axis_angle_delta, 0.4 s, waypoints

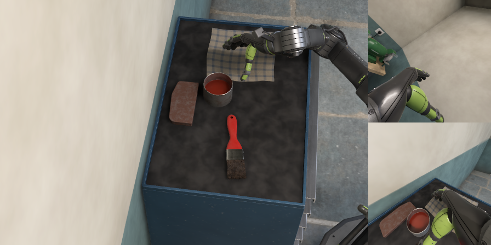R 276 -610 145, 57 -15 -81, -32 -95 -5, 96, tips 15 -22 118, 21 116 118, 4 116 120, -13 117 115, -28 114 95. L 458 25 303, 50 -85 17, -84 -53 -14, 96, tips 15 12 123, 21 -106 124, 4 -106 125, -13 -107 122, -28 -104 102. Camera 1081 280 1530, -33 -47 -82, -80 60 -2

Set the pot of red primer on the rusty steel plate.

right position: 0.9 -1.2 -3.4; rotation: -0.09 0.95 -0.31 7.3; thumb: 0.0 0.0 0.0; index: 0.0 0.0 0.0; middle: 0.0 0.0 0.0; ring: 0.0 0.1 0.0; little: 0.0 0.0 0.0
left position: 0.0 0.0 0.0; rotation: -0.97 0.05 0.24 0.1
